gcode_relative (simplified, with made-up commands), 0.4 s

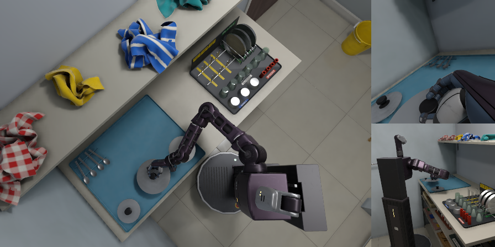R 533 -78 93, 38 76 -53, 90 -44 1, 25, tips 13 20 104, 20 55 105, 5 60 106, -8 34 48, -18 34 43. Base. Camera 360 -102 1290, -1 -21 -98, -100 1 0

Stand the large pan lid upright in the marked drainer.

G91 G1 X3.7 Y-74.4 Z57.5 A-9.1 B4.6 C-2.2 S9.7
M100 (thumb) -0.9 1.5 -0.9
M100 (index) -0.2 -1.3 -0.8
M100 (middle) -0.1 -1.4 -0.5
M100 (ring) -0.9 1.4 -1.3
